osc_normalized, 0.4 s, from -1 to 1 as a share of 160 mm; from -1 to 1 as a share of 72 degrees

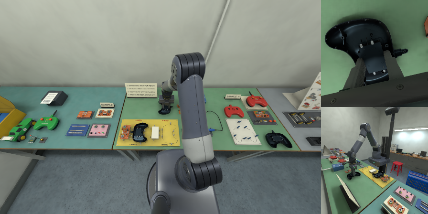R 526 108 26, -1 0 -100, -1 -100 0, 37. Base. Head 0 54. Camera 14 154 740, 58 0 -81, 0 -100 0

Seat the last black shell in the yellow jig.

[-0.074, -0.002, 0.244, -0.002, 0.002, 0.142, 0.39, 0.000, 0.000, 0.000, 0.000, 0.000]
